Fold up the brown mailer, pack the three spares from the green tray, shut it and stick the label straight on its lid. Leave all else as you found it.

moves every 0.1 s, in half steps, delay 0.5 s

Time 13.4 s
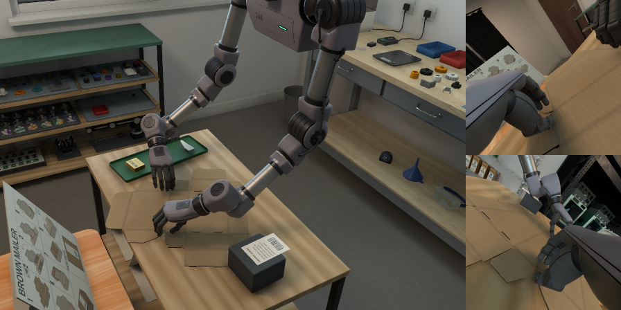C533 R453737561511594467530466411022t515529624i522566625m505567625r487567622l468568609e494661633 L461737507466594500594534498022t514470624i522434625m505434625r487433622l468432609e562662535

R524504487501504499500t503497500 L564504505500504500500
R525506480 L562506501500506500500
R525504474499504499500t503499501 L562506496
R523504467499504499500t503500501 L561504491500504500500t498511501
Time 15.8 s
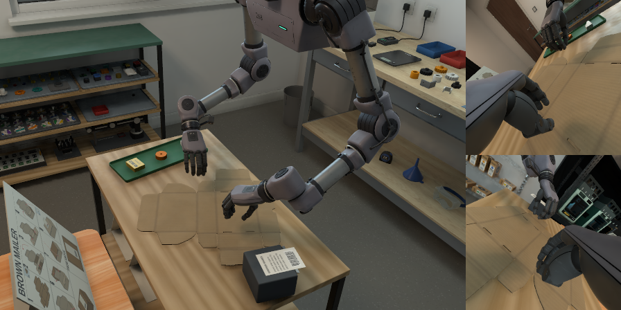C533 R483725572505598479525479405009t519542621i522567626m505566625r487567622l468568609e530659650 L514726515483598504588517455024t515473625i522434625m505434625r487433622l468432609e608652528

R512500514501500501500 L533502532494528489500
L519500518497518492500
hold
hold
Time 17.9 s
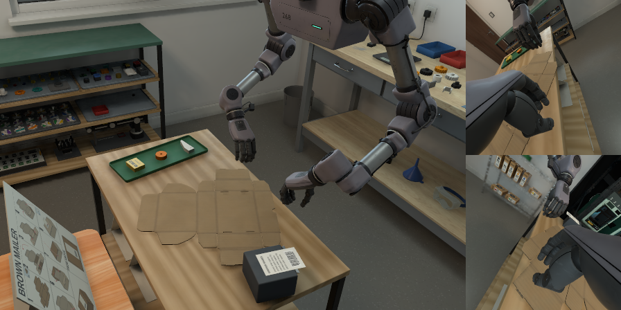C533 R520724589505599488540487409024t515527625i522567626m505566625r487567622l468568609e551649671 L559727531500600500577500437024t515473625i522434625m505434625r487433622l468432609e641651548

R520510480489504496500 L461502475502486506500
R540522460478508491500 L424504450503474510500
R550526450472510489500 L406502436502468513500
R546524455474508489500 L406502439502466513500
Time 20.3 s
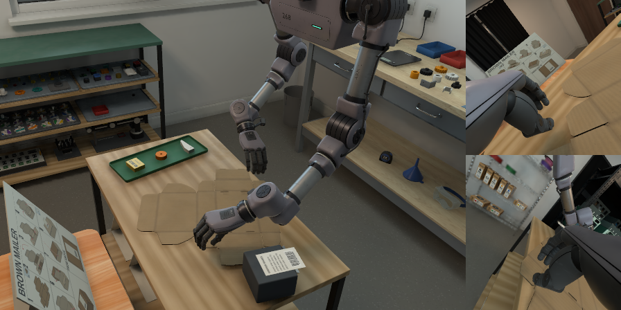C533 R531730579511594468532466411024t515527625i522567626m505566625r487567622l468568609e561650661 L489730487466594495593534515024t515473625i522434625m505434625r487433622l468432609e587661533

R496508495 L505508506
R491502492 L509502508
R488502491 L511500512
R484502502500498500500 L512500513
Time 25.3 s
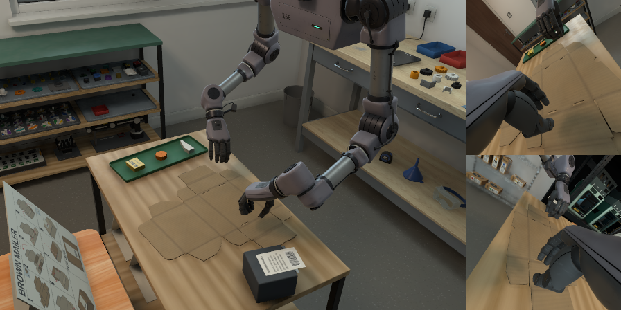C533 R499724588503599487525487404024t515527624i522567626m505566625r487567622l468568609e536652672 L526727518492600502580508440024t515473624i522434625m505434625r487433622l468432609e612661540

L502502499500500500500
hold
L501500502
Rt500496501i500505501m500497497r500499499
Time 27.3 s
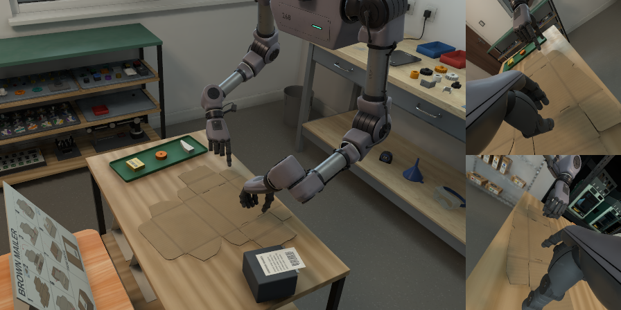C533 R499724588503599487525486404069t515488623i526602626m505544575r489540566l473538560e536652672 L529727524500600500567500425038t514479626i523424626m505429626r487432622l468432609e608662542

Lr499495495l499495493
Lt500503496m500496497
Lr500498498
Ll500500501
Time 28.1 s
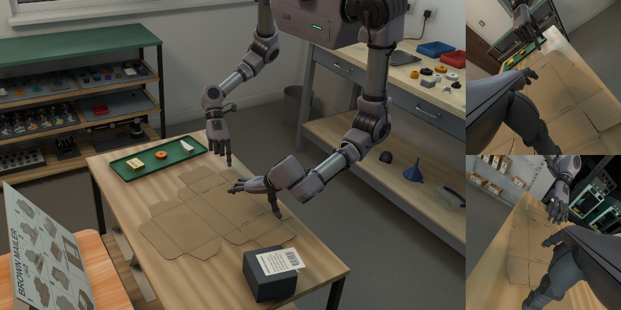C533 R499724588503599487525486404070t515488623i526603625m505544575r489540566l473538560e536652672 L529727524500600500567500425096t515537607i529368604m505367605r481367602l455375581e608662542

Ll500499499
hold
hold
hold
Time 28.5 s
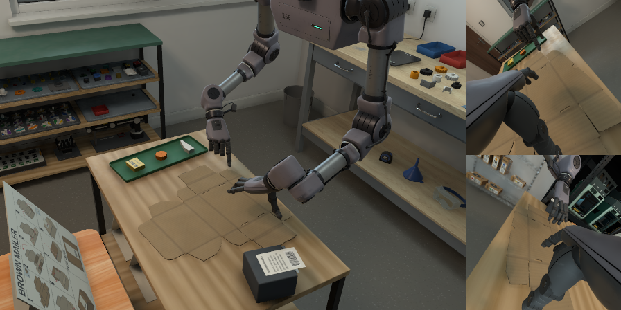C533 R499724588503599487525486404070t515488623i526603625m505544575r489540566l473538560e536652672 L529727524500600500567500425096t515538607i529368604m505366605r481367602l455375582e608662542

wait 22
R500508500t500506501i500499500 L498514501i500501501m500501501r500501501l500501502
R502516499t500510502i500496501 L498528501t500499500i500500501r500503503l500502503
R500520497t499512501i499493500 L498532501t500495504i500502502m500502501
R500520497t499511498i499493499 L500532500t500499500i500501501m500501501r500501501
R502520499t500511493i499494499 L500532500t500501499i500502502m500502502r500501501
R502518499t501511489i500494497 L500532500
R502518499t501510487i500492493 L500530500
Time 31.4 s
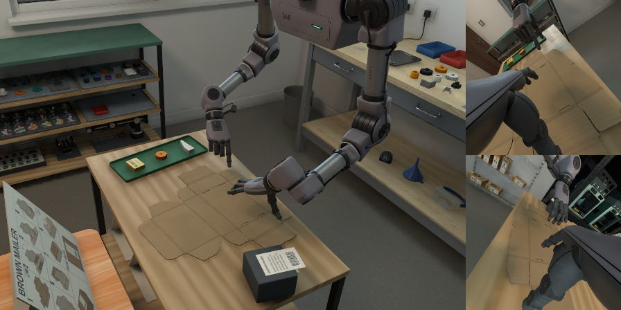C533 R499725588503599487525487404065t515492624i525600626m505544575r489540566l473538560e536652672 L528729524500600500567500426096t515538607i529368605m505367605r481368602l455376583e608662542

R500520497t500504493i499491488 L497530500
R502520499t500503495i500491487 L498530501
R500518500t500506498i500494500m500500499r500500499l500500499 L500530500
R500520500t500501498i500501499l500499500 L500528500
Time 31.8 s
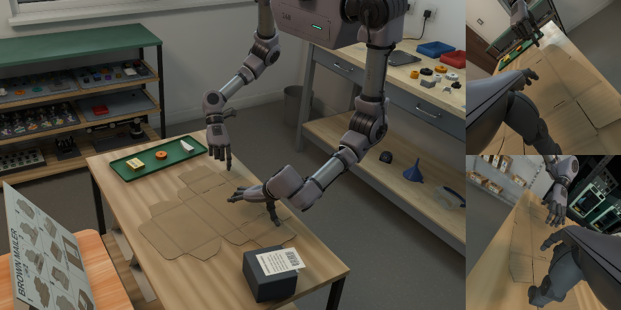C533 R499730587503599487525486404042t515509618i524590625m505544575r489540566l473538560e537654669 L528737524500600500567500425096t515536608i529370607m505369607r481370605l455377584e605662542

R500520500i500499496 L500524500
R500518500 L503524500i500501500m500499500
R500518500m500500501 L506522501t499495504i500503502m500502501
R500518500l500501500 Lt498490507i500506504m500504503
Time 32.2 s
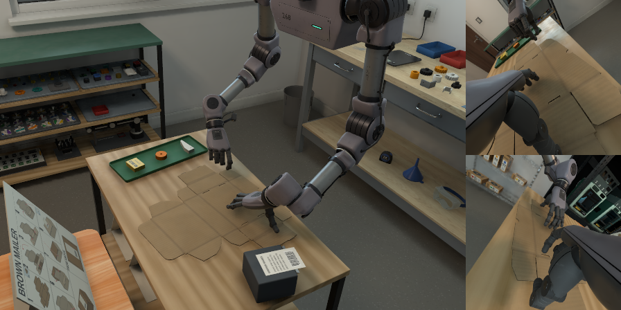C533 R499734587503599487525486404030t516515609i524578612m505544575r489540566l473538560e537655667 L528742525500600500567500425096t515536607i529371607m505370608r481370605l455377584e603662541

R500518500 Lt498484511i500510506m500506504
R501520502 Lt498483511i500510506
R498518501 Li500510506m500506504
R498510501 Lt498483511i500510506
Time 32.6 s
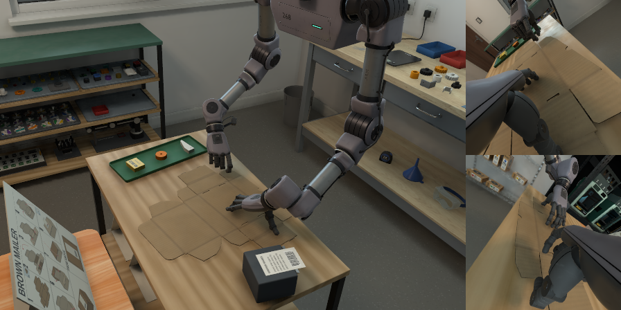C533 R499739587503599487525486404029t516516608i524577609m505544574r489540566l473537560e537656664 L528744524500600500567500425096t517538606i529370606m505367605r481370605l455377584e602662541

Li500510506
hold
Rt498500500
R503504500t498500501
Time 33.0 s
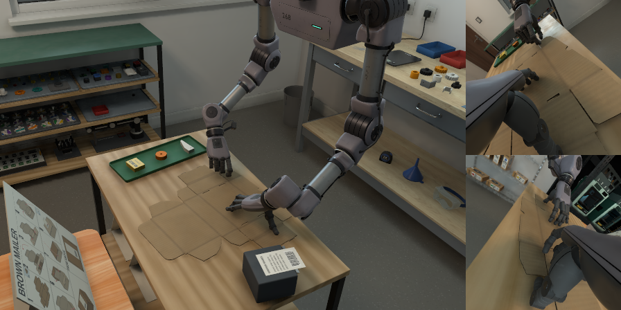C533 R499742587503599487525486404029t516516608i524577609m505544575r489540566l473538560e536657662 L528744524500600500567500426096t516538607i529371607m505367605r481370605l455377584e602662541

R508504494
R512504486 Lt498484511i500509506
R515504483t499500501
R515502486
R513498490493500498500
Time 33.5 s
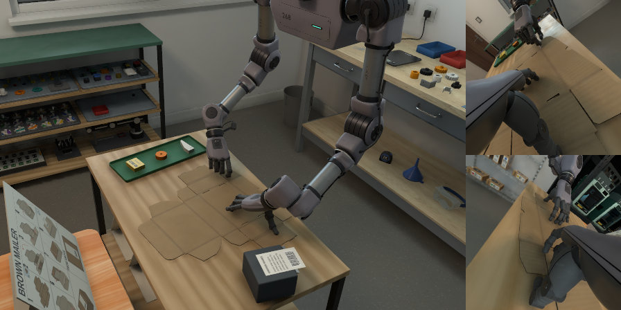C533 R499743587503599487525487404029t516516608i524577609m505544575r489540566l473538560e537657662 L528744524500600500567500426096t516538607i529371607m505367605r481370605l455377584e602662541

R508492491486500495500
R508484494481500495500t503503500
R507476492481500495500t504504499
R510470490486500495500t505506498
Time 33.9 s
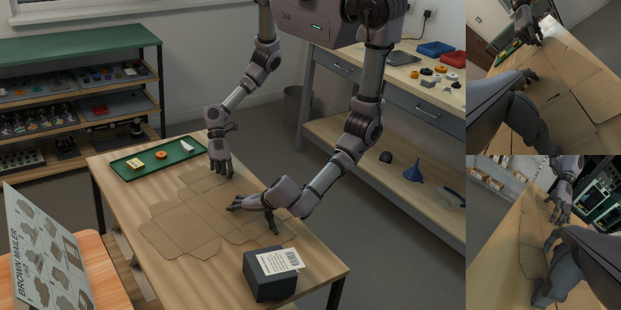C533 R501742585503599488525488404030t513515608i524577609m505544575r489540566l473538560e538657660 L527744524500600500567500426096t516538606i529371607m505367605r481370605l455377584e602662540

R515466483t505507497
R524464472503502500500r500500501
R529468465511502502500
R527478467515500503500t499499500
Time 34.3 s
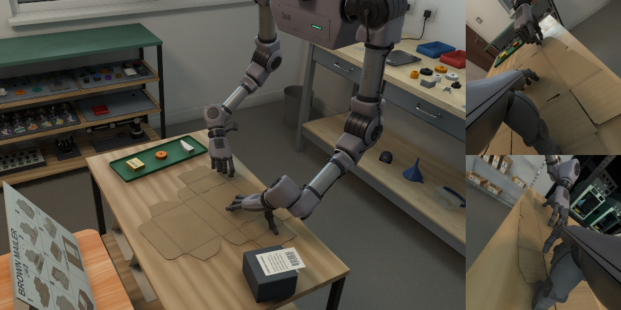C533 R502741584505598481525480405033t512512610i524577609m505544575r489540566l473538560e538657661 L527744524500600500567501426096t516538606i529371607m505368605r481370605l455377584e602662540

R529494463515500503500
R536502455511500502500 Lt500485510i500508505m500505503
R539504453
R539516455t500499500 Li500508505
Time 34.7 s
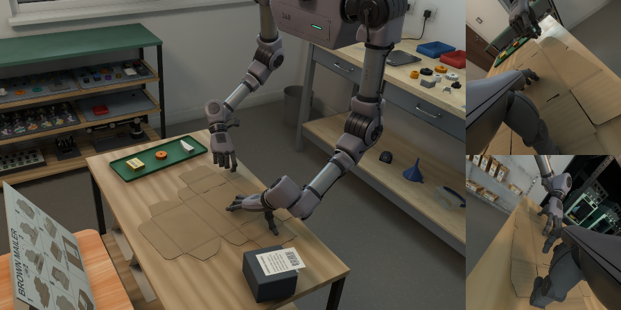C533 R505733580505597478525477406027t517518608i524577609m505544575r489540566l473538560e543656662 L528744524500600500567500426096t515538606i529371607m505367605r481370605l455377584e602662540

R534530462500500500500 Li500508505
R527538469 Lt499486509
R519536478 Lt499487509i500507504
R508524491 Li500507504m500505503
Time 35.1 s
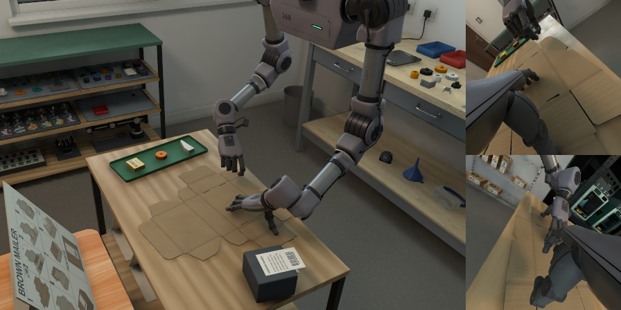C533 R512732571503599487525487404028t516517608i524577609m505544575r489540566l473538560e550657653 L528744524500600500567500426096t515538606i529371607m505367605r481370605l455377584e602662540

R500506500 Lt499488509i500507504m500504503
R490478513
R481456525 Lt499486510
R471448537 Lt499484511i500509506m500506504
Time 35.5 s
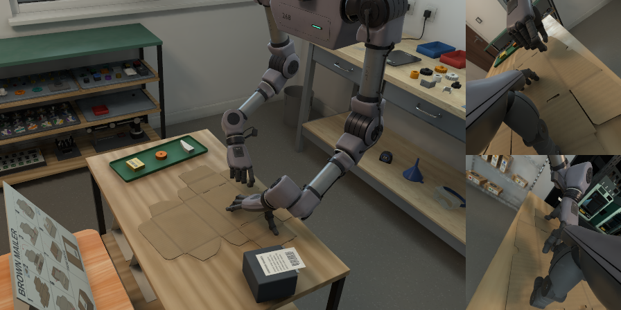C533 R519738563504599487525487404029t516516608i524577609m505544575r489540566l473538560e553657645 L528744524500600500567500426096t515538607i529371607m505367605r481370605l455377584e602662540

R462450546 Lt499483512i500509506
R447456556 Li500509506
R434466555 Lt500483511i500509505
R417478530
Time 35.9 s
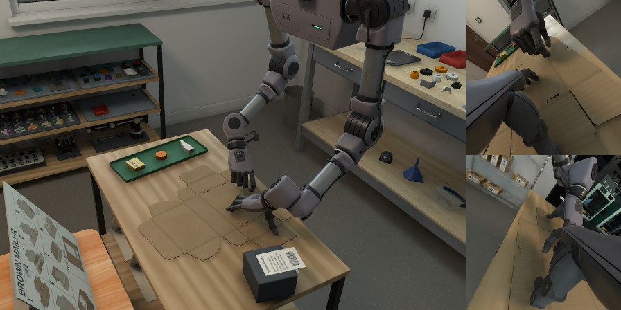C533 R518737564503599487525487404029t516516608i524577609m505544575r489540566l473538560e553657648 L528744524500600500567500426096t515538606i529371607m505367605r481370605l455377584e602662540

R406494496 Lt500484510i500508505m500505503
R402502474
R401508470 Lt500486510i500508505
R408516462 Lt499488509i500507505
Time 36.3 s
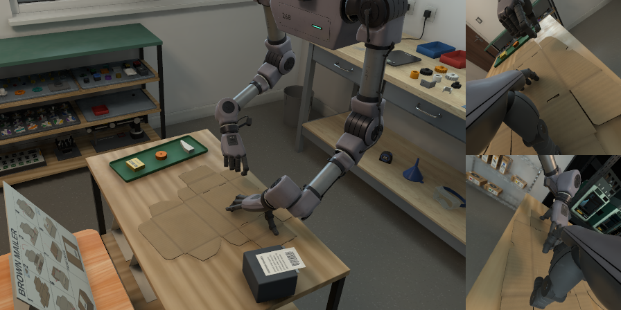C533 R509727574503599487525487404029t516516608i524577609m505544575r489540566l473538560e545656660 L528744524500600500567500426096t515538607i529371607m505367605r481370605l455377584e602662540

R416524456 Lt499489508i500506504
R420530448 Li500506504m500504503
R424536447 Lt499485510i500508505m500506504
R436552453 Lt499484511i500509505
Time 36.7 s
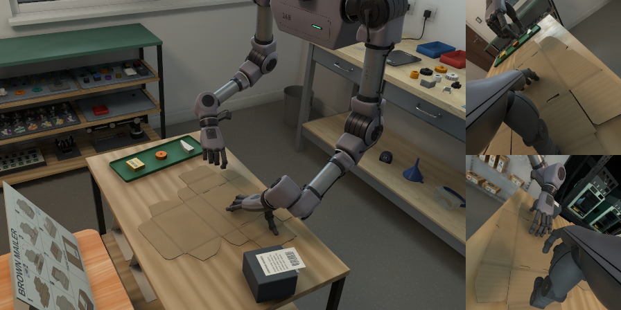C533 R489725573504599487525486404029t516516608i524577609m505544575r489540566l473538560e527659656 L528744524500600500567500426096t515537607i529371607m505367605r481370605l455377584e602662541

R456564466 Li500509505
R481554485 Li500508505
R493534498
R501514504
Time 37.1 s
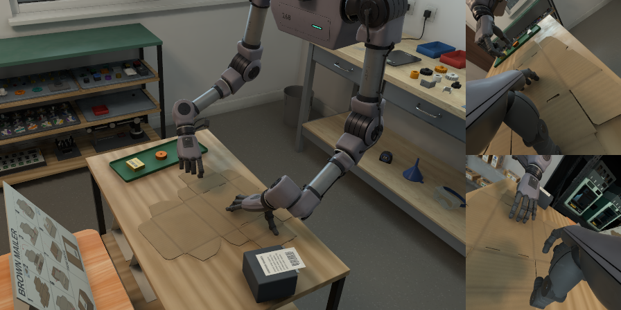C533 R471731563504599487525486404029t516516608i524577609m505544575r489540566l473538560e511661640 L528744524499600500567500426096t515538606i529371607m505367605r481370605l455377584e602662540

hold
R502506503
Rt499499501
R504504502
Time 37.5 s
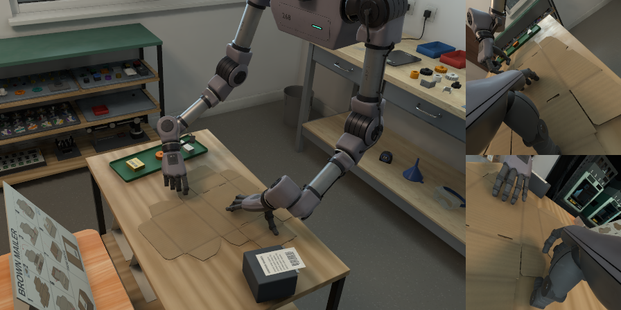C533 R463742556504599487525486404029t516516608i524577609m505544575r489540566l473538560e503659630 L528744524499600500567500426096t515538606i529371607m505367605r481370605l455377584e602662541

R509504496500502500500
R514502492
R518502487
R514502489497500500500
R514496492492500496500
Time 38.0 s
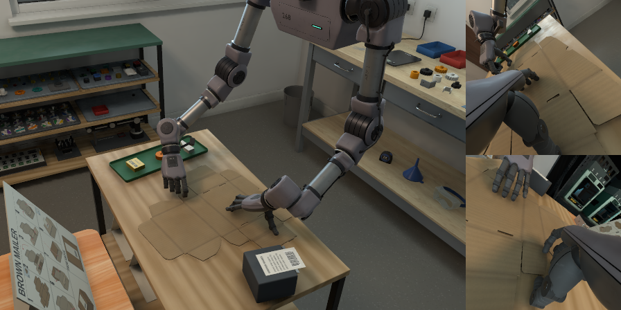C533 R463743556503599488525487404028t516516608i524577609m505544575r489540566l473538560e504660630 L528744524499600500567500426096t515538606i529371607m505367605r481370605l455377584e602662540

R511490494486500495500t501502500 Li500508505
R509484496481502495500t502503499 Lt499483511
R509478496481502495500t503505498
R514472492t504505498 Li500508505
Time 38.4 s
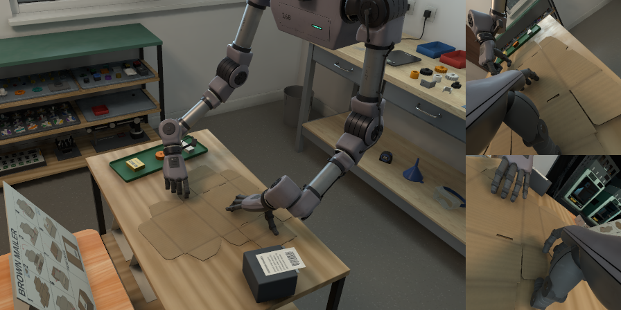C533 R464742555503599488524488404030t514515609i524577609m505544575r489540566l473538560e505660629 L527744524499600500567501426096t515538606i529371607m505368605r481370605l455377584e602662540

R518466484t505506497
R525464473504500499500t506506497
R532468466508500501500t505505498
R540484460514500502500
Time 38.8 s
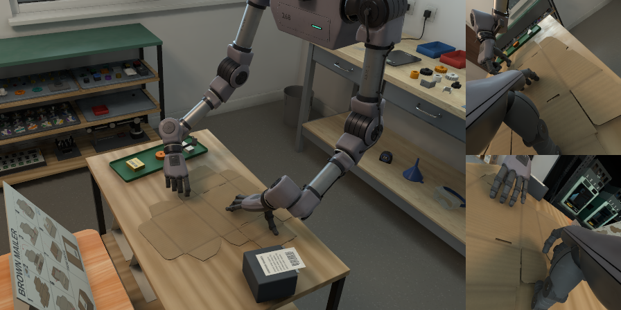C533 R465740554505598480524480405032t512513610i524577609m505544575r489540566l473538560e506660630 L527744524499600500567501426096t515538606i529372608m505368606r481370605l455377584e602662540

R545502453517502502500
R547510449511502502500
R539504453t501501500
R539516455t500500501 Lt499487509i500507504m500505503
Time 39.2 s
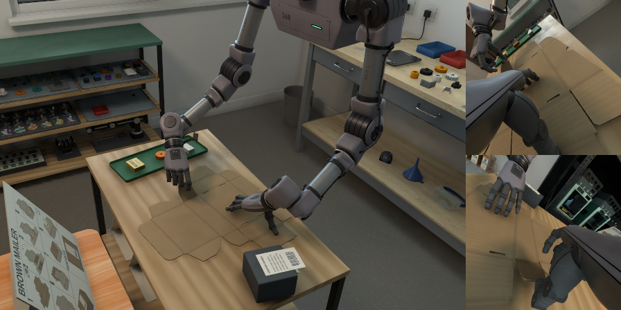C533 R467732551505598479524478406029t515516608i524577609m505544575r489540566l473538560e510661632 L527744524499600500567501426096t515538606i529372608m505368606r481370605l455377584e602662540

R534530459 Lt499488508i500506504
R527538469t499499500 Lt499489508i500506504m500504503
R517536479t499500500 Li500506504
R508524494t499499500 Li500506504
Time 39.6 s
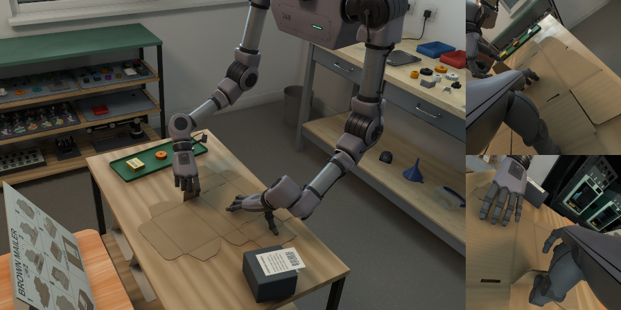C533 R476732541503599488524487404027t518518607i524577609m505544575r489540566l473538560e516662625 L528744524499600500567500426096t515537607i529371608m505368605r481370605l455377584e602662540

R501506502 Lt499488508i500507504m500505503
R491478512t499499500 Lt499485510i500508505m500505504
R483456523 Li500508505m500506504
R471450537t499499501 Li500508505
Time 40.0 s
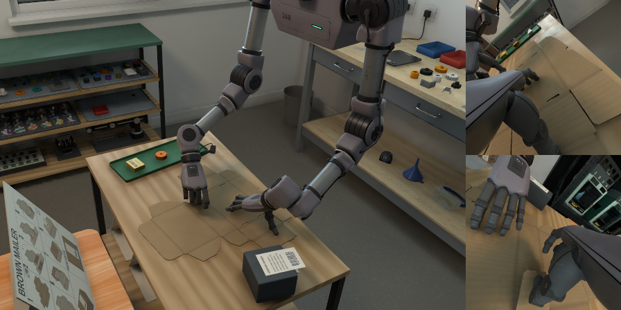C533 R482738533503599488524487404028t517517608i524577609m505544575r489540566l473538560e517661618 L528744524500600500567500426096t515538607i529371607m505367605r481370605l455377584e602662541

R462452552 Li500508505
R451456568
R449464582
R460478599
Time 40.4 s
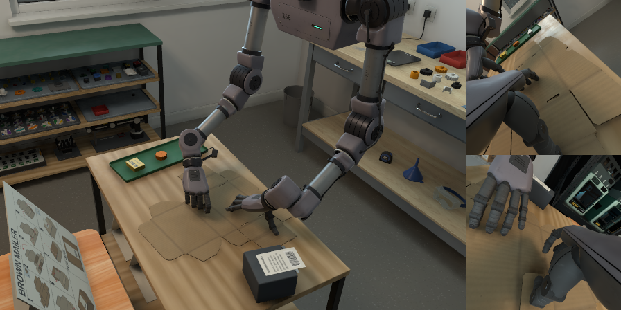C533 R482738533503599487524487404028t516517608i524577609m505544575r489540566l473538560e517661618 L528744524499600500567500426096t515538606i529371607m505367605r481370605l455377584e602662540

R476494611
R488504612
R492508612
R497520605
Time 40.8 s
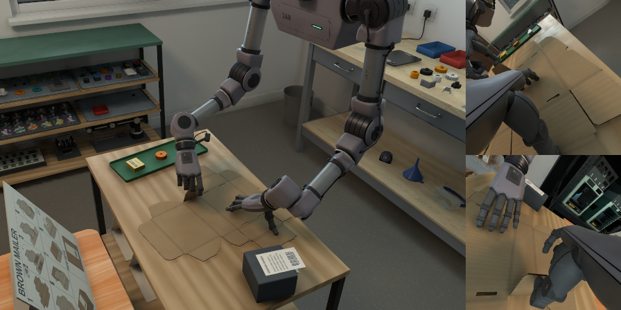C533 R473726545503599487524487404029t516516609i524577609m505544575r489540566l473538560e514662632 L527744524499600500567500426096t515538607i529371607m505368605r481370605l455377584e602662540

R503540593
R511568564
R515586536
R511570514
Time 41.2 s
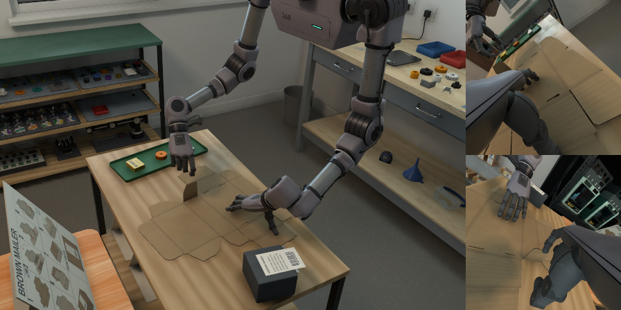C533 R468725568503599487524487404029t516516609i524577609m505544575r489540566l473538560e512659652 L527744524499600500567501426096t515538607i529371607m505368605r481370605l455377584e602662540

R504536505
R498514501
Lt499486509i500507504m500505503
hold
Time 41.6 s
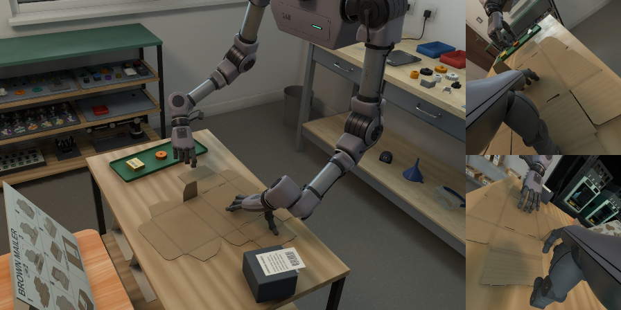C533 R469736585503599487524487404029t516516609i524577609m505544575r489540566l473538560e514658657 L527744524499600500567501426096t515538606i529371607m505368605r481370605l455377584e602662540

hold
R507504492 L508532504499504498500t499488509i500506504m500504503r500499499
R511504484499498498500 L509542506t500493505i500502501m500502502l500499499
R512504483 L510542507t499498502i500498499m500500501r500498498l500498498
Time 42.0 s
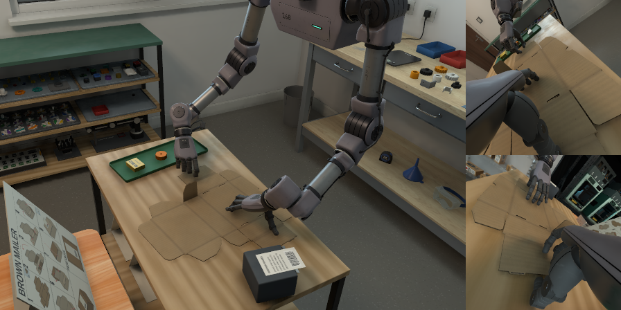C533 R470742586503599487524487404029t516516608i524577609m505544575r489540566l473538560e514658655 L527744524499600500567501426096t515538607i529371607m505368605r481370605l455377584e602662540

R510502490 L512542509500502497500t499499500i500498498m500500501r500498498
R511498492 Lt498499500i500498499m500500502
R510492493 Lt497499501m500501504
R510484493t501503499 Ll500499498
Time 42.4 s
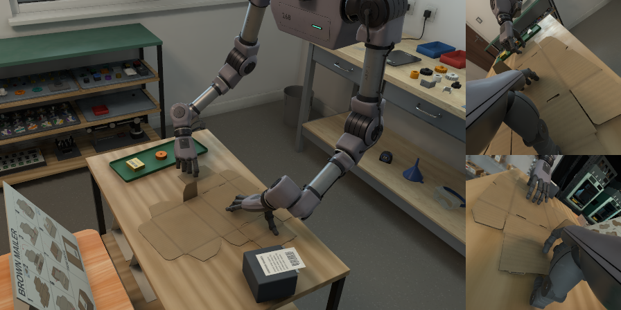C533 R470743585503599488524488404029t516516608i524577609m505544575r489540566l473538560e514659655 L527744524499600500567501425096t516538606i529371607m505368605r481370605l455377584e602662540

R510478493 Lm500503506
R512470489t502505498 Lt496498501
R517466482t502506497 Li500501501m500505507
R522466476t503507497 L513540508t495498501m500506507
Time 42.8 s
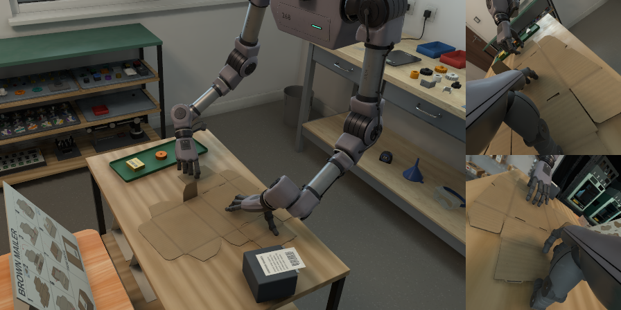C533 R472742583503599488525488404031t515514609i524577609m505544575r489540566l473538560e514659653 L527744524500600499566499425096t517539606i529368604m505365602r481368602l455376583e602662540

R525470471499502498500 Lt495498502i500501502m500506508
R529482465499506498500t504507497 Lt495497502i500501502m500507508
R532494460499508498500 Lt495497502
R534500459t504506498 Li500502501m500508508
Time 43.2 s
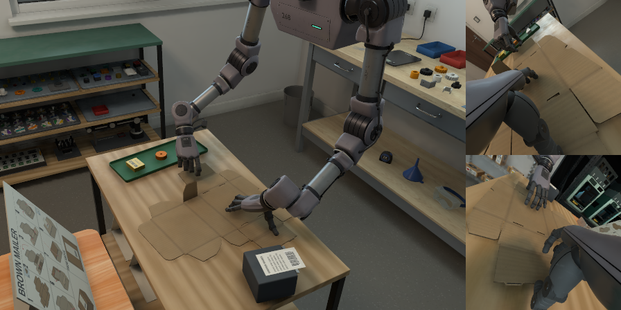C533 R473737582503599488525487404033t513512610i524577609m505544575r489540566l473538560e516659656 L527744524500600499566499425096t517539606i529367604m505364602r481368602l456377585e602662540

R535494463 Lt494497502
R525472473 Lm500510509
R528464471t501501500 Lm500510509
R530464467499502498500t501501500m500499499 Lm500511509
